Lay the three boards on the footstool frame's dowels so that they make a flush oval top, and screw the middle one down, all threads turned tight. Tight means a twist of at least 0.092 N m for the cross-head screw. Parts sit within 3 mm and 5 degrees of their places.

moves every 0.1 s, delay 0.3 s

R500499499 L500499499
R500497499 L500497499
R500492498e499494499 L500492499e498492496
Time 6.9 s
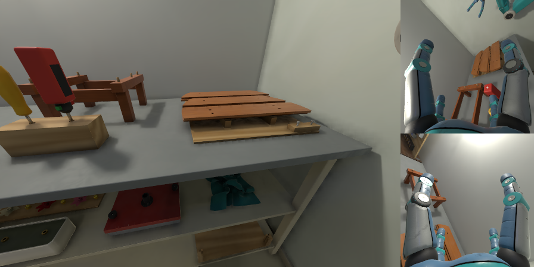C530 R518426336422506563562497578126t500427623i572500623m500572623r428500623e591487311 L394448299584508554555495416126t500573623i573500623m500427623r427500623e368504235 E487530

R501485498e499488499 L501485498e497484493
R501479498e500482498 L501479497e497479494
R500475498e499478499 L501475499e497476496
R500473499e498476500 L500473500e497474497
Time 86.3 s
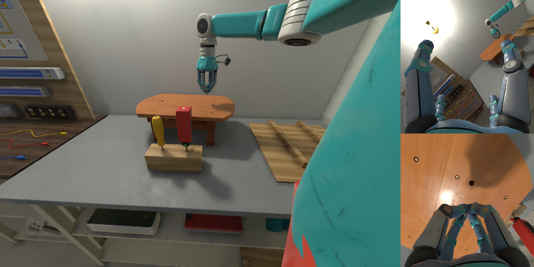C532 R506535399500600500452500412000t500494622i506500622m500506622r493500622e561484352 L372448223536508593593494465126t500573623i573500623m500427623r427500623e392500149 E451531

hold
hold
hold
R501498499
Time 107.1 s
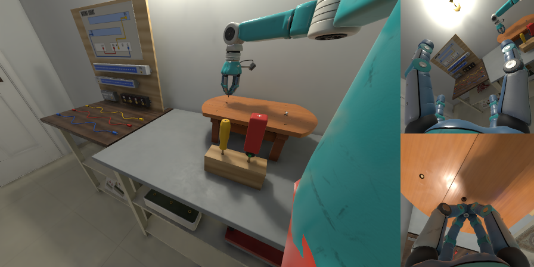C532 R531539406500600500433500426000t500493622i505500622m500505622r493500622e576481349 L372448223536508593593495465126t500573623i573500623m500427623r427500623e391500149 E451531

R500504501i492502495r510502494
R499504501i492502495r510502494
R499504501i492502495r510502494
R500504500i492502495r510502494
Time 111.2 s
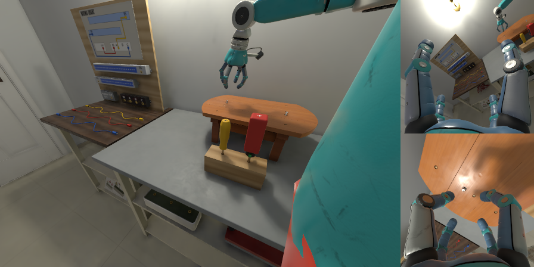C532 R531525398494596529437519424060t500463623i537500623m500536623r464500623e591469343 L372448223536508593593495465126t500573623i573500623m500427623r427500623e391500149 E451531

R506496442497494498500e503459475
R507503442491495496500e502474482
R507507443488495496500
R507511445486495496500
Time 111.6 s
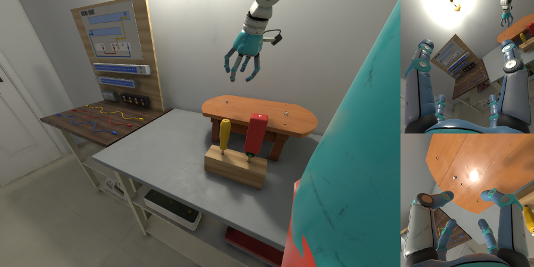C532 R533516373491591540446529421062t500462623i538500623m500538623r462500623e600439328 L372448223536508593593495465126t500573623i573500623m500427623r427500623e391500149 E451531

R506513447485496495500
R505512457486497496500
R504509471490498498500
R503506478492498498500
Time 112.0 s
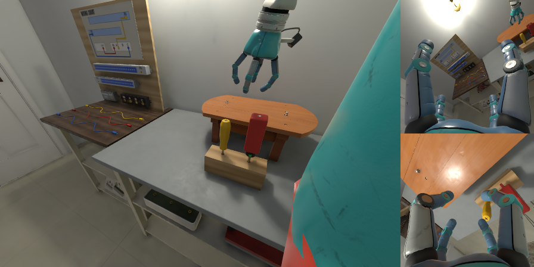C532 R536521348496598521453517413062t500462623i538500623m500538623r462500623e600433324 L372448223536508593593495465126t500573623i573500623m500427623r427500623e391500149 E451531

R503506479493498498500e488487499
R504505483494499499500e465458488
R503504483494499499500e438441481
R501503484494499499500e429449481
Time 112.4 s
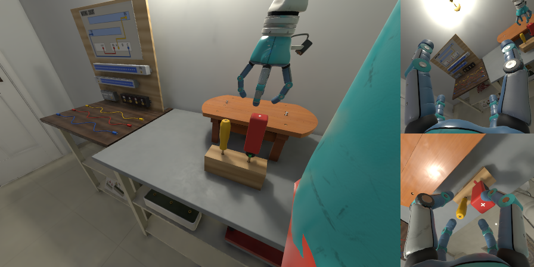C532 R537525336498600508456507410062t500462623i538500623m500538623r462500623e598432324 L372448223536508593593495465126t500573623i573500623m500427623r427500623e391500149 E451531

R500503490496499499500e459478492
R500502498e491498500
Re501502502
hold
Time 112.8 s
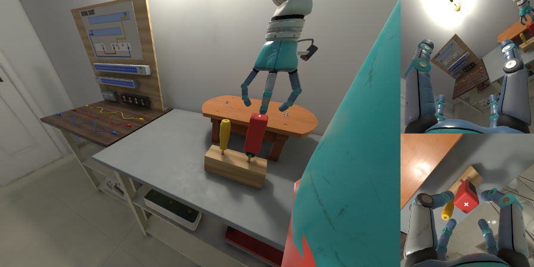C532 R538527330501600501457501410062t500462623i538500623m500538623r462500623e577414318 L372448223536508593593495465126t500573623i573500623m500427623r427500623e391500149 E451531

hold
hold
R501499500
hold
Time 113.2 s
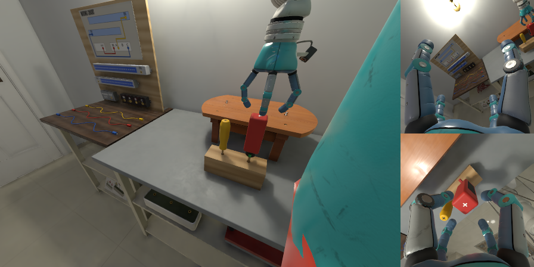C532 R538528330500600500458500409062t500462623i538500623m500538623r462500623e575413317 L372448223536508593593495465126t500573623i573500623m500427623r427500623e391500149 E451531

hold
hold
hold
R501501499
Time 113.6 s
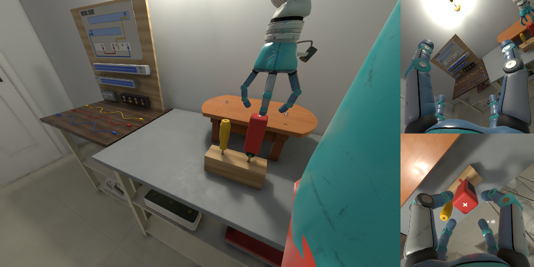C532 R538528330500600500458500409062t500462623i538500623m500538623r462500623e574413317 L372448223536508593593495465126t500573623i573500623m500427623r427500623e391500149 E451531

R499508499e494505509
R497518501500501500500e493514519
R498526502e495523527
R500530501e500529530
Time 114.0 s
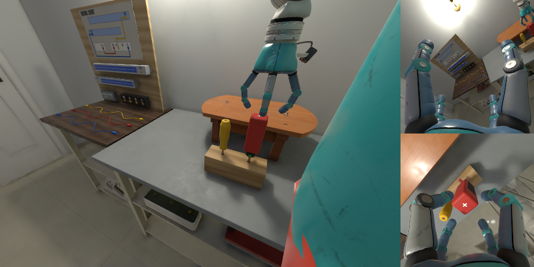C532 R538529330500600500458500409062t500462623i538500623m500538623r462500623e573414319 L372448223536508593593495465126t500573623i573500623m500427623r427500623e391500149 E451531

R500530499e506534529
R501528499e510535524
R501523500e509530518
R500519501e504523513
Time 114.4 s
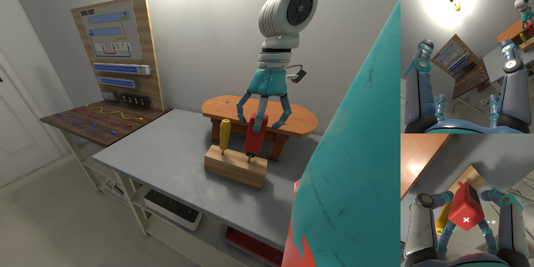C532 R537543330500600500457500410062t500462623i538500623m500538623r462500623e573426331 L372448223536508593593495465126t500573623i573500623m500427623r427500623e391500149 E451531

R500514500e498515509
R500510499
R500505499
hold
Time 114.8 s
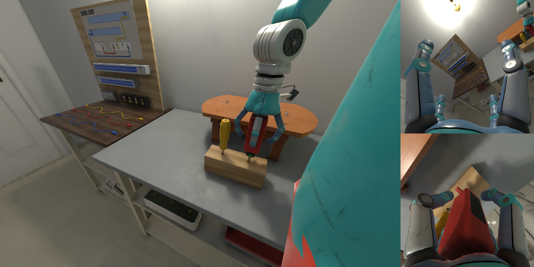C532 R537552330500600500457500410062t500462623i538500623m500538623r462500623e574436337 L372448223536508593593495465126t500573623i573500623m500427623r427500623e391500149 E451531

hold
hold
hold
hold
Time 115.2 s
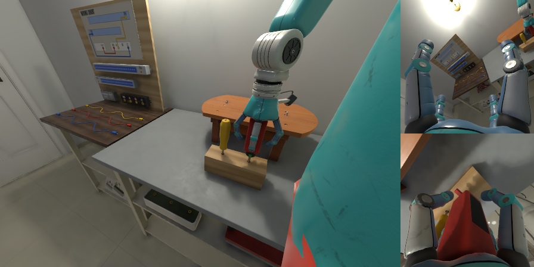C532 R537553330500600500457500410062t500462623i538500623m500538623r462500623e573438338 L372448223536508593593495465126t500573623i573500623m500427623r427500623e391500149 E451531

R500498500
hold
hold
R501499500
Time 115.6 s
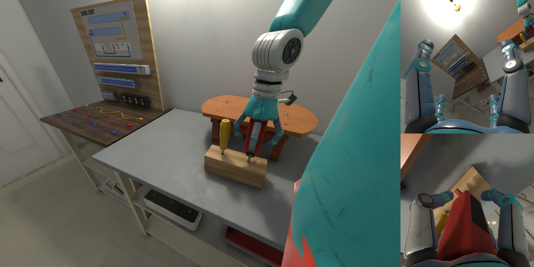C532 R537553330500600500457500410062t500462623i538500623m500538623r462500623e573437338 L372448223536508593593495465126t500573623i573500623m500427623r427500623e391500149 E451531

hold
Rt500505500i495500500m500495500r505500500
hold
Rt500505500i495500500
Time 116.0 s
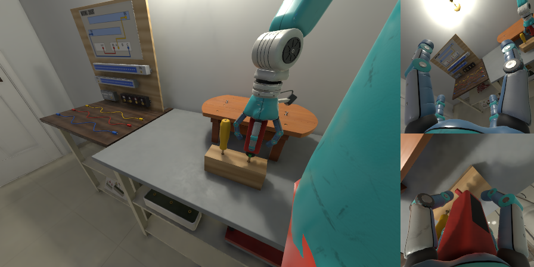C532 R537553330500600500457500410062t500462623i538500623m500538623r462500623e573437338 L372448223536508593593495465126t500573623i573500623m500427623r427500623e391500149 E451531

Rt500505500i495500500m500495500r505500500
Rt500505500i495500500m500495500r505500500
Rt500505500i495500500m500495500r505500500
Rt500505500i495500500m500495500r505500500
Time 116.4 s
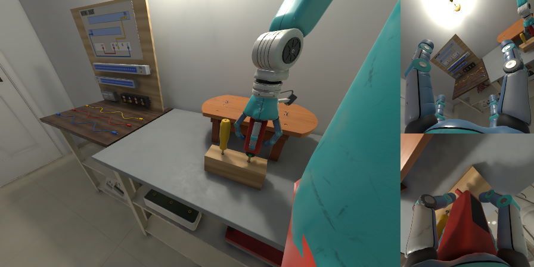C532 R537553330500600500457500410051t500468623i533500623m500533623r467500623e573437338 L372448223536508593593495465126t500573623i573500623m500427623r427500623e391500149 E451531

Rt500505500i495500500m500495500r505500500
Rt500505500i495500500m500495500r505500500
Rt500501500i495500500m500501500r505500500
Rt500505498i493500498m500493498r507500498
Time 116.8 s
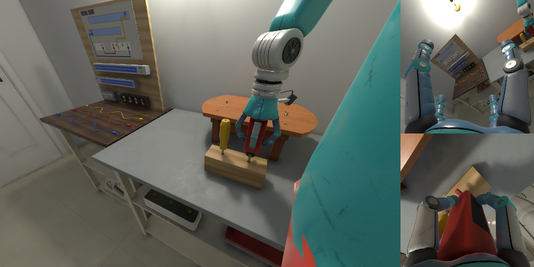C532 R537553330500600500457500410041t500473623i528500623m500528623r472500623e573437338 L372448223536508593593495465126t500573623i573500623m500427623r427500623e391500149 E451531

Rt500515494i480500491m500479491r520500491
Rt500523488i469500482m500467482r531500482
Rt500525486i467500479m500466479r534500479
Ri467500480m500467480r533500480
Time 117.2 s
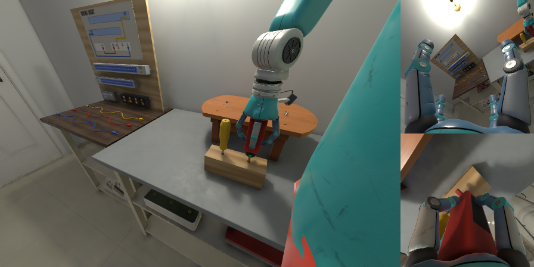C532 R537553330500600500457500410038t500475623i525500623m500526623r474500623e573437338 L372448223536508593593495465126t500573623i573500623m500427623r427500623e391500149 E451531

Rt500523487
hold
hold
R500482500
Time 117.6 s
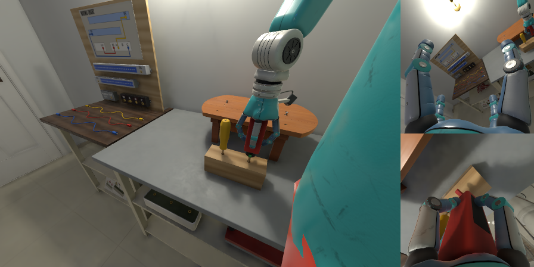C532 R537553330500600500457500410035t500477623i524500622m500525623r475500623e573437338 L372448223536508593593495465126t500573623i573500623m500427623r427500623e391500149 E451531

R500466500
R500461499e528481481
R500463498e518478479
R500461500e511474475
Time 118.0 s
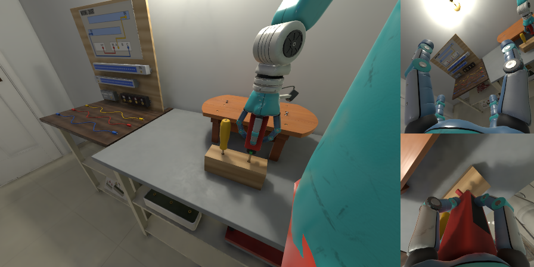C532 R537546331500600500457500410035t500476623i524500622m500525622r475500623e579434335 L372448223536508593593495465126t500573623i573500623m500427623r427500623e391500149 E451531

R501459502e510472471
R502455504e512473466
R505453508500501500500e515477463
R510450517500503500500
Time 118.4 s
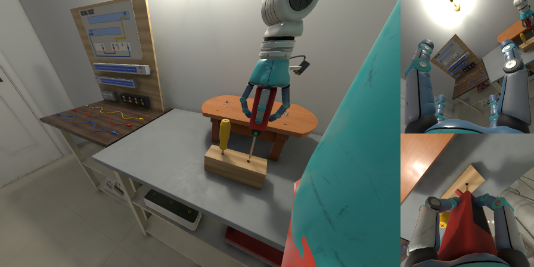C532 R537530331500600500457500410035t500477623i524500622m500525622r475500623e586423324 L372448223536508593593495465126t500573623i573500623m500427623r427500623e391500149 E451531

R515452526500503500500e528499473
R521464537500504501500e532516490
R527477545500506501500e527523502
R532489548500507500500e515518506
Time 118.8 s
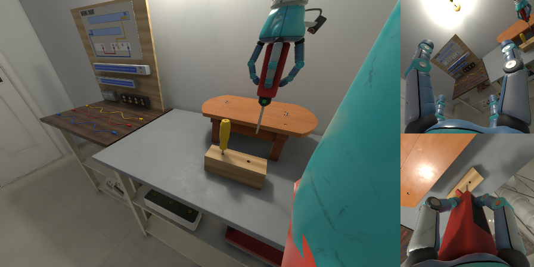C532 R542509338500600500453500411035t500476622i524500622m500525622r475500622e595417309 L372448223536508593593495465126t500573623i573500623m500427623r427500623e391500149 E451531

R536496547500508499500e505510507
R541498542501509499500e502505504
R545498536501510499500e501502501
R545498526501510499500
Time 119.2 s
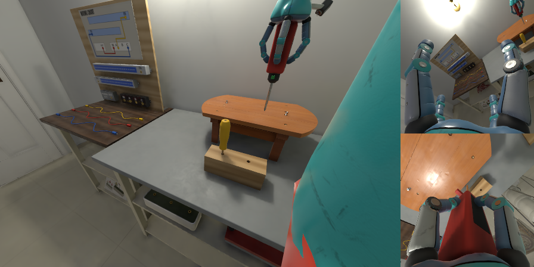C532 R555504358499600499444499417035t500477622i524500622m500525622r475500622e603424311 L372448223536508593593495465126t500573623i573500623m500427623r427500623e391500149 E451531

R542498517501510500500
R534497510501508500500
R526497505500507499500
R514498502
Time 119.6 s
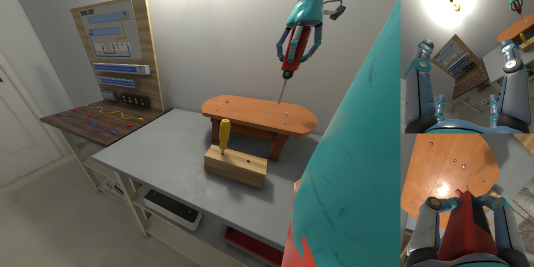C532 R574504371499600500433499426035t500476622i524500622m500525622r475500622e604425310 L372448223536508593593495465126t500573623i573500623m500427623r427500623e391500149 E451531

hold
R500498500501500500500
hold
hold
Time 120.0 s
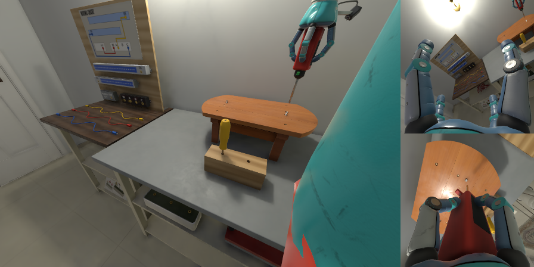C532 R581504372500600500428500430035t500476622i524500622m500525622r475500622e605425309 L372448223536508593593495465126t500573623i573500623m500427623r427500623e391500149 E451531

R503500500
R505503500
R505504500
R504505500
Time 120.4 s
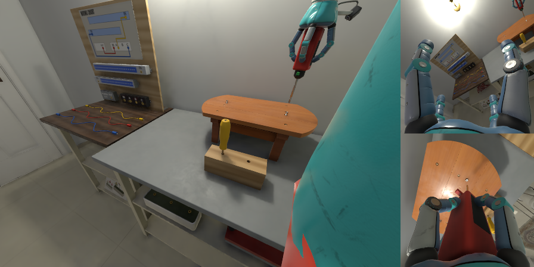C532 R582504373500600500428500431035t500476622i524500622m500525622r475500622e605425309 L372448223536508593593495465126t500573623i573500623m500427623r427500623e391500149 E451531

R503505500
R502505500
R501505500
R500505500
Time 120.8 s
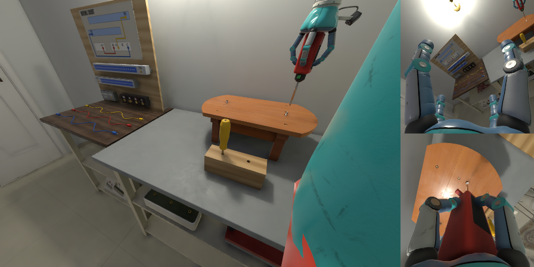C532 R583507373500600500428500430035t500476622i524500622m500525622r475500622e605425310 L372448223536508593593495465126t500573623i573500623m500427623r427500623e391500149 E451531

R500502499
R500499499
hold
hold
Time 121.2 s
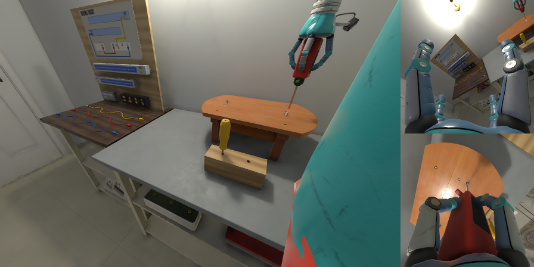C532 R583510373500600500428500430035t500476622i524500622m500525622r475500622e605426311 L372448223536508593593495465126t500573623i573500623m500427623r427500623e391500149 E451531

hold
R500500499
R500501499
R499501500
R499501500
R499501499
